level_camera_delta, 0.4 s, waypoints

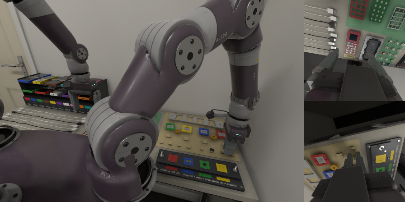R 298 408 418, 0 100 0, -27 0 -96, 15. L -268 294 531, 0 100 0, 98 0 -22, 94. Base. Camera 438, 0 44 90, 100 -1 0

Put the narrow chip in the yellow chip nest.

R500513501500500500500 L500500500500500500500 B500500500
